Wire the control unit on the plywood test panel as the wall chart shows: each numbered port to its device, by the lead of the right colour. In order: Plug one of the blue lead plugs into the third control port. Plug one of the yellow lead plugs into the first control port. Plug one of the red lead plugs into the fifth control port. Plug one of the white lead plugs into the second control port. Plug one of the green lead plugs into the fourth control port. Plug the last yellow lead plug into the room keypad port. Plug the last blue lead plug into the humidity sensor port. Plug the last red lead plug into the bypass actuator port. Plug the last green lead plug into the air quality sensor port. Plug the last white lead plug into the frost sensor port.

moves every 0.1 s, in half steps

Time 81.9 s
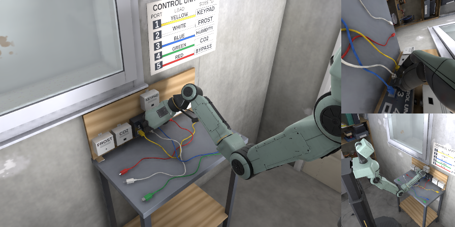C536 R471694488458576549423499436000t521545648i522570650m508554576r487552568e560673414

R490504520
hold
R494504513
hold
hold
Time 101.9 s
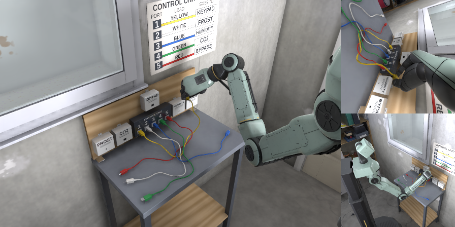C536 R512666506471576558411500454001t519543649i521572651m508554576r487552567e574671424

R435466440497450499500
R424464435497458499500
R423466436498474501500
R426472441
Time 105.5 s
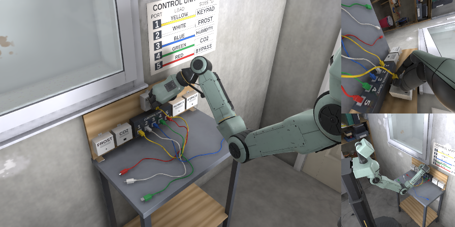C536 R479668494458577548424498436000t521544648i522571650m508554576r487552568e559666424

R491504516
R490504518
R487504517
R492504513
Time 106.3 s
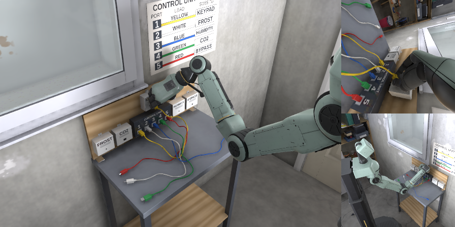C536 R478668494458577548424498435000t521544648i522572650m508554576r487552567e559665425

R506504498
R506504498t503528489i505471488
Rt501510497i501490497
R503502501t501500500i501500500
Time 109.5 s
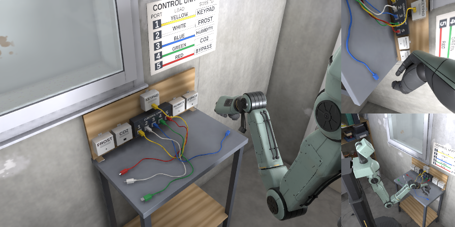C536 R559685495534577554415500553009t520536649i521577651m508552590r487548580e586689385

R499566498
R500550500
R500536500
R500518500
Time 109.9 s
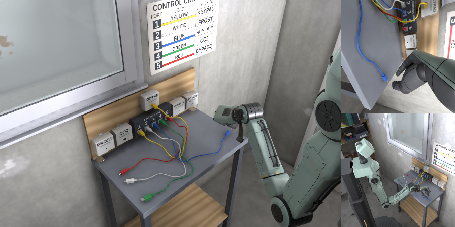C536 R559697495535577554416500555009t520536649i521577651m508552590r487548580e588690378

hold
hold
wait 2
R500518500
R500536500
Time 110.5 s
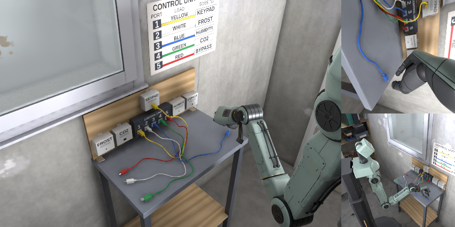C536 R559697495535576554416500554009t520536649i521577651m508552590r487548580e588690377

R500542500
R501536502
R500528500
R500518500
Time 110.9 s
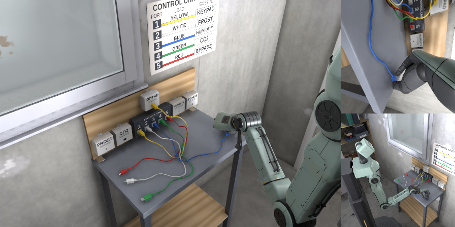C536 R559707495535576554416500554009t520536649i521577651m508552590r487548580e589691374

R500510500
hold
R500504500498500501500i500500499
Rt500502500i500497500
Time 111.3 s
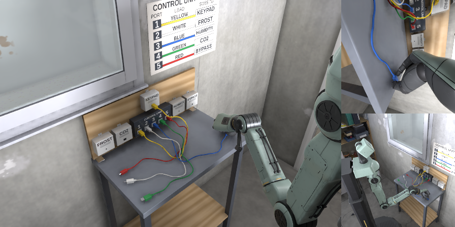C536 R559707495535576554416500554009t520536649i521576651m508552590r487548580e589691374

Rt500505500i501494500
Ri501495500
R502504499t500505500i501492500
Rt500505500i501492500
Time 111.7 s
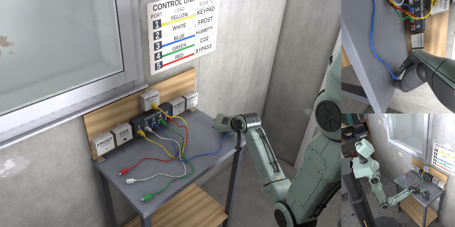C536 R559707495534577554416499554003t520541649i521573651m508552590r487548580e589691374

Ri501492499
Rt500503499i501492498
Rt500509496i502487495m500500497r500500497
Rt501515494i503482493m500499496r500500496
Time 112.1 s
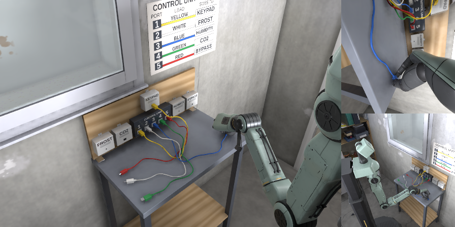C536 R559707495534577554416499554000t520542649i521570651m508552589r487548579e589691374

Rt502517494i504481493
Ri503482493m500500496r500500497
Rm500500496r500500497
Rm500500496r500500497
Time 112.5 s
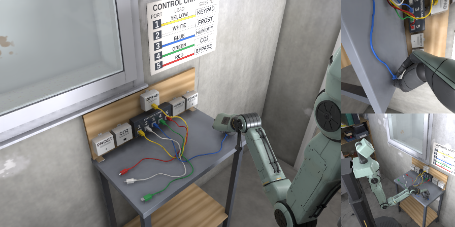C536 R559707495534577554416499554000t519543648i521569651m508552584r487548575e589691374

Rm500500496r500501497
Rm500500496r500501497
R502500499
R502478499499498498500m500500497r500501497
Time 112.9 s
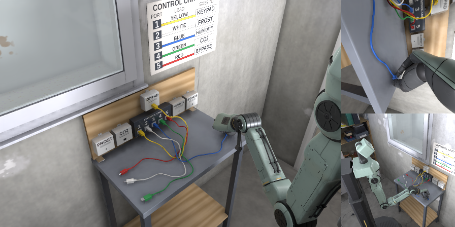C536 R559707495535577554416500554000t519543648i521569651m508552579r487549571e589691374

R500452500499494498500
R496432501498478501500t503514496i503484495m500501498r500501498
R491424503498460501500t502512496i502486495r500502498
R482432508500450500500t503514496i503484495m500502498
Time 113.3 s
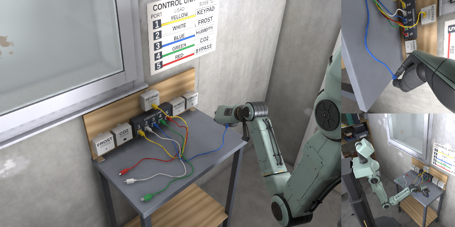C536 R558694495525577559408500539000t520543648i522569651m508553577r487551568e588690381

R472448512500446500500t503516495i503482494m500501499
R465464514498446501500
R459476516498448501500
R458486519498446501500
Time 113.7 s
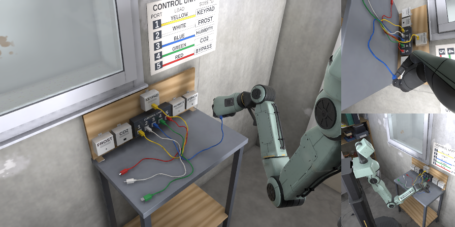C536 R551686498503577564400500505000t520543648i522569651m508554576r487552567e588686395

R456490520498446501500
R454492520498446501500
R450492522498446501500
R443492524498446501500
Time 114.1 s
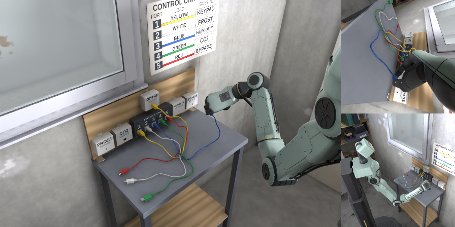C536 R538683503474577558409500459000t520543648i522569651m508554576r487552567e587680412

R435492527498450501500
R428494529500462500500
R424498531500478500500
R433506527500490500500
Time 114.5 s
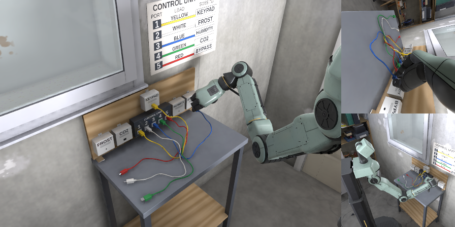C536 R522682509459577548424500435000t520543648i522569651m508554576r487552567e580669427

R449514524
R468520518
R484520514
R493512509
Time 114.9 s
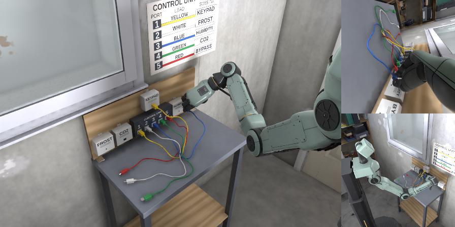C536 R513686514458577547425500433000t520543648i522569651m508554576r487552567e576666431

Rt503511497i502487496
R501502497t502507498i500492497
R501502497
hold
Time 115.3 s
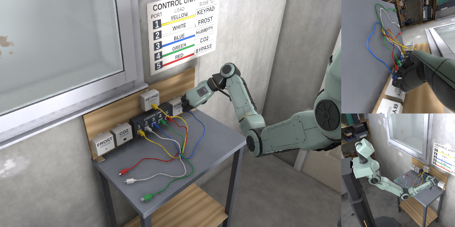C536 R513687514458577548425500434000t521542648i521570651m508554576r487552567e576666430

hold
hold
R497516503
R495532504501500502500
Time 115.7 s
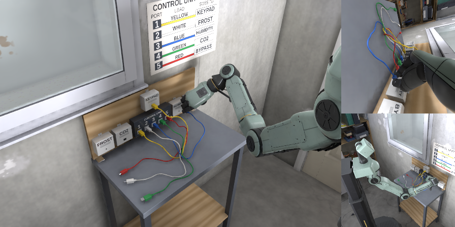C536 R513689514458577548425500434000t521542648i521570651m508554576r487552567e576666430

R493534505
R494526506r500500501
R492514507
R492506507500502500500
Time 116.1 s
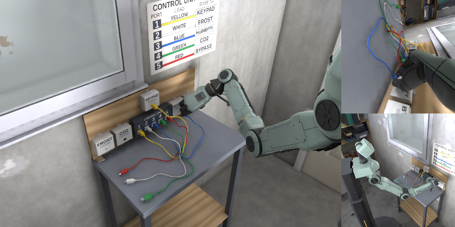C536 R511694516457577548425500434000t521542648i521570651m508554576r487552568e576666430

R493500509
R494500508
R494500506
R494500506
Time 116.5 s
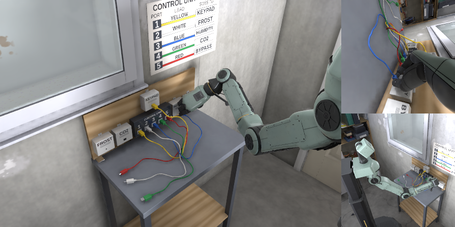C536 R509695518458577548425500434000t521542648i521570651m508554576r487552568e575665431

R496500506
R496500506
Rt500508498i501490497
Rt500510497i502489496
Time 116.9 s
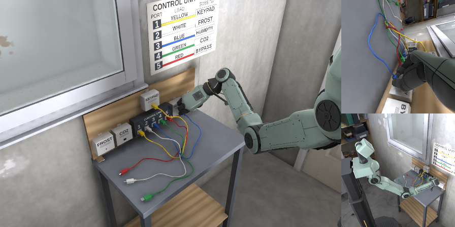C536 R509694518458577548425500434000t521542648i521569651m508554576r487552568e574664432

Rt500512497i502487496
Rt500514496i502486496
Rt501519493i503481493m500500501r500499500
R496500506t502529488i506469486r500499501
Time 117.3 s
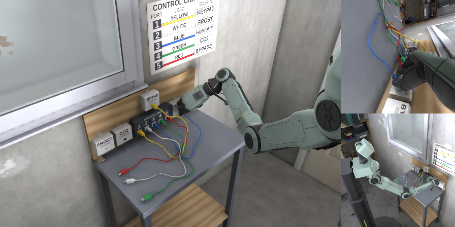C536 R509695518458577548425500434000t521543648i521569651m508554576r487552568e574664432

R494500508t503535484i507463481
R493500511t503535484r499500500
R493502511m500500499
R491502512i507463481
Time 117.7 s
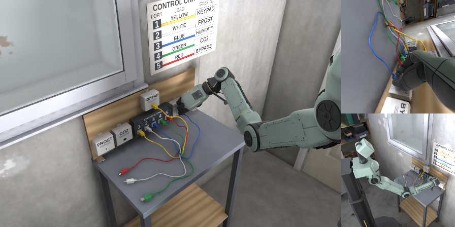C536 R508694519458577548425500434000t521544648i522569651m508554576r486551568e574663433

R490502514
R489504517
R488504519
R491502516
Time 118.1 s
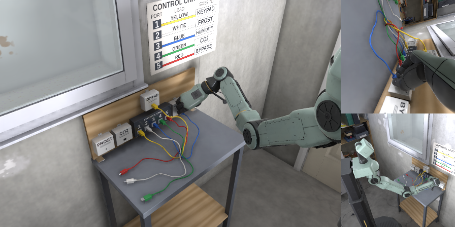C536 R507694520458577547425499434000t521544648i521569651m508554576r486551568e573661435

hold
hold
R498504505
R501504497
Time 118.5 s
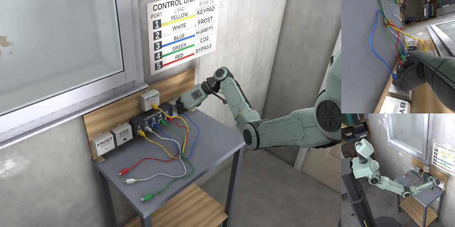C536 R508695520458577548425500434000t521544648i521569651m508554576r486551568e573662435

R504504494
R507504495t503527489i506471487r500500499
R505502496t502509497i502490497r500500499
R501500497t501500500i500500499r500500501
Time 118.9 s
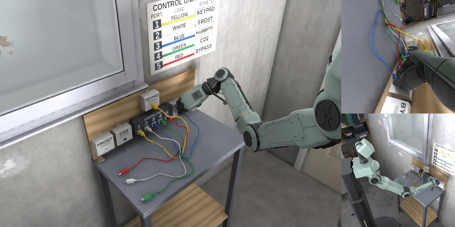C536 R508695520458576548425500434000t520543648i521570651m508554576r486551567e574663433

R502500499t501499500i500501500r500500501
hold
R501496497t501499500
R501494497t501497500i500501500
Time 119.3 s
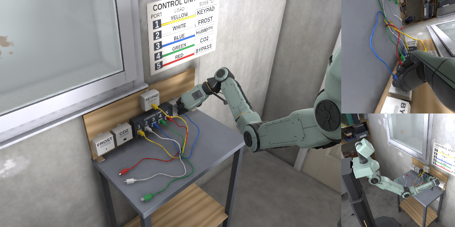C536 R508694520458577548425500434002t520541648i521572651m508554576r486551568e574663433

R499496498t500493500i499506499m500499503r500499503
Rm500499505r501499506
Rt499497500i499504499m500499509r501499506
Ri500501500m500499507r500499506
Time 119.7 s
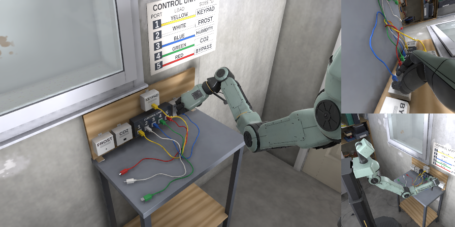C536 R508694519458577548425500434010t520536648i520578650m508552583r487550574e574663433

R502496499i500499500m499501505r500498505
R507476491m499500503r500499504
R512454481m500500503
R511436458498502501500m500500503r500500501
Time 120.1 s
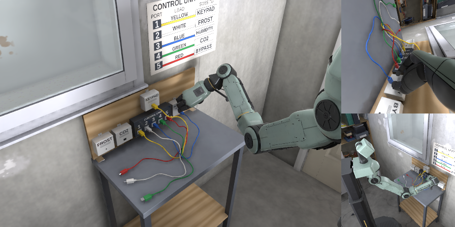C536 R510689517458577549425500434010t520536648i521577650m508552587r486549579e575664432

R505426437494504500500
R498426420484514501500m500500502
R491432412472526504500
R487444415463532504500
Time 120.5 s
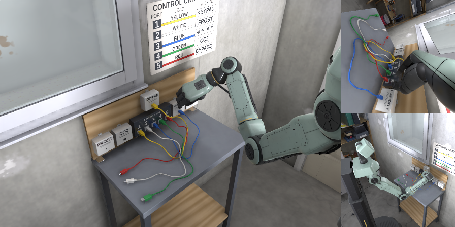C536 R509671498463583542416489447010t520536648i521577650m508552590r486548579e575670425

R485452421461536503500
R481458428459536504500
R479466433460534506500
R478474438461536505500
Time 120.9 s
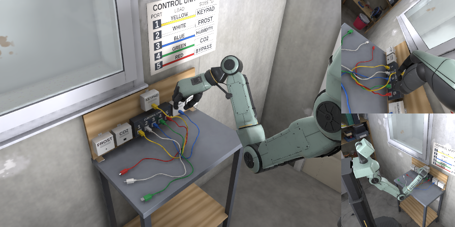C536 R505663482470592525406475478010t520536648i521577650m508552590r486548579e573674419

R473480440461536505500
R465486442461534505500
R462496445461534505500
R457504449461536505500
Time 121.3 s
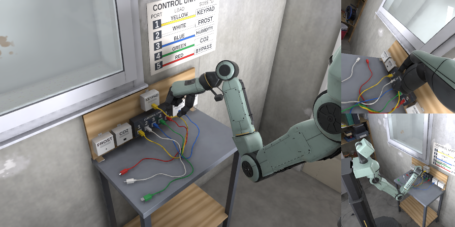C536 R497661468471595506406470513010t520536648i521577650m508552590r486548579e570677413

R454510454461536505500
R451516458461536505500
R449522463461536505500
R446530466463534504500
